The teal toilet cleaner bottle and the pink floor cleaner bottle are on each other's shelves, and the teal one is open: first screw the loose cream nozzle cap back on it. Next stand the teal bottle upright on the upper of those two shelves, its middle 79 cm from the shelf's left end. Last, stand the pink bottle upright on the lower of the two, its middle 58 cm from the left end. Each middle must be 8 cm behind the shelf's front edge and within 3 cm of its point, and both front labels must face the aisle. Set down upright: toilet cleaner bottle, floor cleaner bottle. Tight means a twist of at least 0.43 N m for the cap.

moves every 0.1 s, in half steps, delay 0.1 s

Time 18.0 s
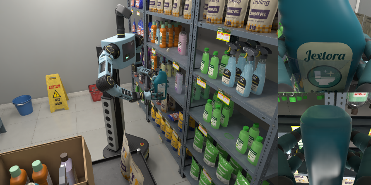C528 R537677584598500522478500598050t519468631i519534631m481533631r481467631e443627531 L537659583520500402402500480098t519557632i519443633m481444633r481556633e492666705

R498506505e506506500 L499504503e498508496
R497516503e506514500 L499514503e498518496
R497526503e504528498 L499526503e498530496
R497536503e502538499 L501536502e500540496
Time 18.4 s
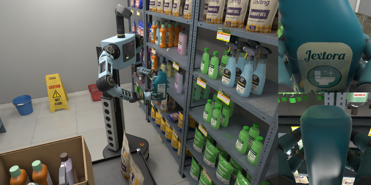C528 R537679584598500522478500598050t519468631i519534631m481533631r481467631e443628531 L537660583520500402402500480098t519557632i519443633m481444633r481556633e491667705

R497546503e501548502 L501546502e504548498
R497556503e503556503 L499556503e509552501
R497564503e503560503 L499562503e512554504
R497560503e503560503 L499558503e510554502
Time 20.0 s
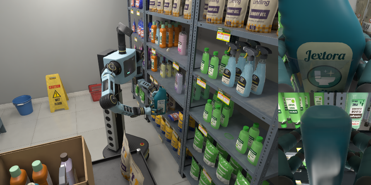C528 R537714584598500522478500598050t519468631i519534631m481533631r481467631e444662532 L537695583520500402402500480098t519557632i519443633m481444633r481556633e493700706

R497550503e500554500 L501550502e503554497
R497552503e500554500 L499550503e504554498
R497550503e500552500 L498548501e501554497
R497550503e500552500 L498548501e504554498
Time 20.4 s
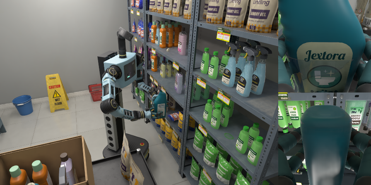C528 R537723584598500522478500598050t519468631i519534631m481533631r481467631e444671532 L537704583520500402402500480098t519557632i519443633m481444633r481556633e492709706

R497550503e500552500 L498548501e503554497
R499552503e500554500 L500550500e504554498
R499550503e500554500 L500548500e503554497
R499552503e500554500 L500550500e504554498
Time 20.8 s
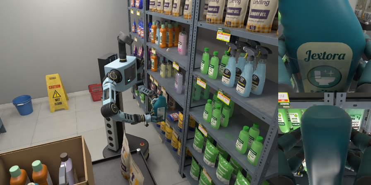C528 R537731584598500522478500598050t519468631i519534631m481533631r481467631e444680532 L537713583520500402402500480098t519557632i519443633m481444633r481556633e492718706

R497550503e500554500 L499550503e504554498
R497550503e500554500 L499550503e501554497
R497548503e500552500 L498546501e500554496
R496542502e499550498 L500542500e497554493
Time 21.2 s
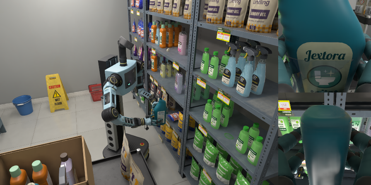C528 R537740584598500522478500598050t519468631i519534631m481533631r481467631e444689532 L537721583520500402402500480098t519557632i519443633m481444633r481556633e493726706

R498534501e497544497 L500534500e492552490
R499524503e497532497 L500522500e495538493
hold
R497504503 L499502503
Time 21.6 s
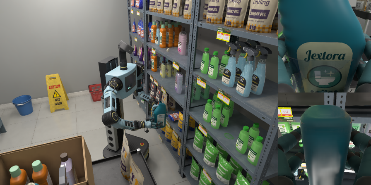C528 R537747584598500522478500598050t519468631i519534631m481533631r481467631e443696531 L537728583520500402402500480098t519557632i519443633m481444633r481556633e491735705

hold
hold
hold
L500500500t500478503i500534502m500533502r500468502
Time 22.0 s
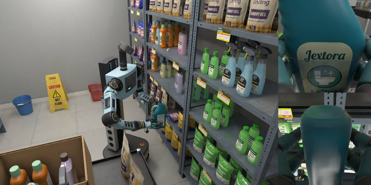C528 R537747584598500522478500598050t519468631i519534631m481533631r481467631e443697531 L537729583520500402402500480098t519557632i519443633m481444633r481556633e491736705

Lt500492502i500513502m500512502r500488502
Lt500501500i500499500m500499500r500501500
Lt500503500i500497500m500497500r500503500
Lt500503501i500497501m500497501r500503501
Lt500502501
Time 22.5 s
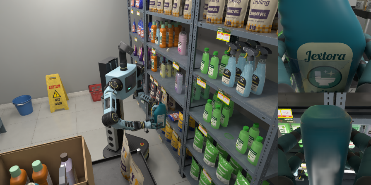C528 R537748584597500522478500597050t519468631i519534631m481533631r481467631e443697531 L537729583520500402402500480104t519561632i519440632m481441632r481559632e492736705

R499494503499500498500
R499494503
L498500505
L494500526t500498500
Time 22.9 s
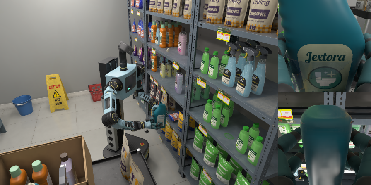C528 R536748584597501522478499597050t519468631i519534631m481533631r481467631e443697531 L537729583520500402402500480110t519564632i519438633m481438633r481563633e492736705

L488500550r500497501
L484500572
L479498580497498503500t500502499i500496498m500496498r500503499
L470482584484490518500i500497498r500504498
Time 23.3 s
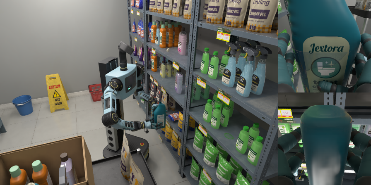C528 R536748584597500522478500597050t519468631i519534631m481533631r481467631e443697531 L536729589520500402402500480107t519562632i519439633m481439633r481561633e491735712

L457462585467482535500t500501499i500499498m500498498r500502498
L448446589451480549500t500496501i500505502m500505502r500496501e590442618
L450438592440484553500t500498499i500502499m500502499r500499499
L455430595432496550500t500494501i500510502m500510502r500491502
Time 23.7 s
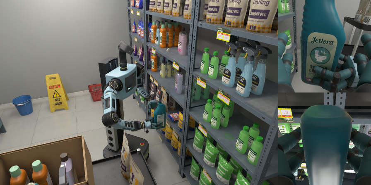C528 R536748584597500522478500597050t519468631i519534631m481533631r481467631e443697531 L530723603528490405405483474109t519563632i519437632m481437632r481562632e494729729

L458422593424508542500t500500499i500500499m500500499r500500499
L459414589419518534500t500494501i500507501m500507501r500493501
L460412581415524524500t500500499i500498498m500499498r500501498
L465408577413528514500t500495501i500506501m500505501r500495501
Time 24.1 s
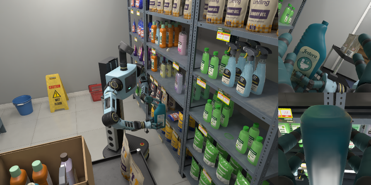C528 R537748585597500522478500597050t519468631i519534631m481533631r481467631e443697531 L524711617534463414414451487100t519559632i519442632m481442633r481558632e511719740

L469408571412528508500t500501500i500498499m500498499r500502499
L474408567412528502500t500497501i500504501m500504501r500496501
L477406564410528498500t500501499i500499499m500499499r500501499
L480406562411526494500t500495500i500508501m500508501r500492501
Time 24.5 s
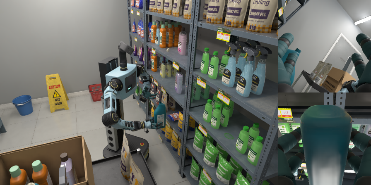C528 R537748585597500522478500597050t519468631i519534631m481533631r481467631e443697531 L519695630527429435419447524096t519556632i519444632m481444632r481556632e517718739

L482404562411526489500t500500499i500499499m500499499r500501499
L485402563412524487500t500495501i500508501m500508501r500492501
L489400561412522487500t500500499i500498498m500499498r500501498
L491400562413520484500t500495500i500506500m500506500r500494500
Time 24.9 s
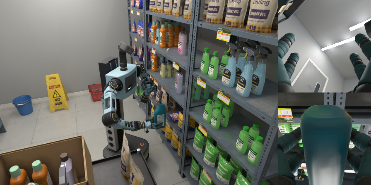C528 R537748585598500522478500598050t519468631i519534631m481533631r481467631e443697531 L517679640517405473423470556089t519553632i519448632m481448632r481552632e520722730

L493398561412518482500t500500499i500498499m500498499r500502499
L494398563414518481500m500498499
L497396566414518481500t500501500i500498499m500498499r500502499
L501396569415516479500t500496500i500505500m500505500r500495500e546494375
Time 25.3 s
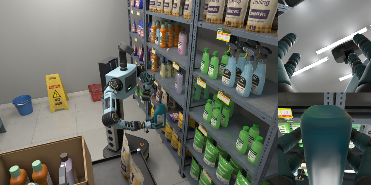C528 R537748585598500522478500598050t519468631i519534631m481533631r481467631e443697531 L516662651508402520429508570086t519551631i519449632m481449632r481551632e524727714

L503396570415516479500t500498500i500502500m500502500r500498500e551478366
L507398573416516476500t500493501i500509501m500510501r500491501
L510400576418518475500t500499500i500501500m500501500r500499500
L513402579419520473500t500496500i500505500m500505500r500495500
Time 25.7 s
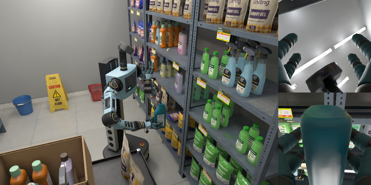C528 R537748584598500522478500598050t519468631i519534631m481533631r481467631e443697531 L516645663501422563439549562080t519548631i519452632m481453632r481548632e532725693

L517404582421520470500t500502499i500498499m500498499r500502499
L520410585422522468500t500497500i500504500m500505500r500496500
L523414588425524466500t499500500i500499500m500499500r500501500
L527422591426526463500t500496500i500505500m500505500r500495500
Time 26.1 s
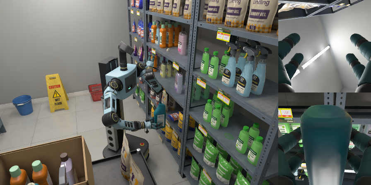C528 R537748584597500522478500597050t519468631i519534631m481533631r481467631e443697531 L519630676499459591456582537075t519546631i519455631m481455631r481545631e540711671

R499496503 L530428594427526461500t500500499i500499500m500499500r500501500
L536436598430528457500t500496500i500506500m500506500r500494500e525352446
L540444601431528455500t500499500i500499500m500500499r500501500e523356467
L545454603433528452500t500496500i500505499m500506499r500495499e517358484
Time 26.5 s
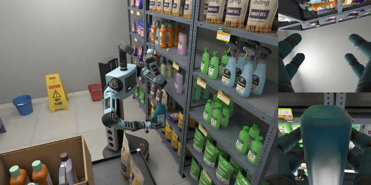C528 R536748584597500522478500597050t519468631i519534631m481533631r481467631e443697531 L525619691508500600479598502070t519544631i519457632m481458631r481543632e546687657

L549462603434526451500t500499500i500499500m500500499r500501500
L554474605435524449500t500499500i500500499m500499500r500500499e503386501
L559486605435520447500t500499500i500501500m500500501r500499500e494400500
L564498603434516445500m500500501e496412510
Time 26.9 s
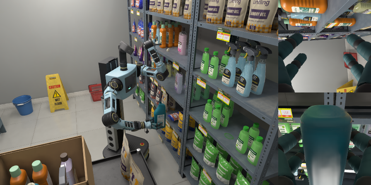C528 R537748584597500522478500597050t519468631i519534631m481533631r481467631e443697531 L533613707526533591503594465066t518541631i519459631m481460631r481541631e548665656

L568508602434512445500t500497500i500503500m500502500r500497500e497420519
L571520598430506447500t500495500i500507500m500508500r500493500e494430516
L572530596430500451500t500497500i500503500m500503500r500497500e489434515
L570536586430494456500t500493500i500510499m500510499r500490499e491440521
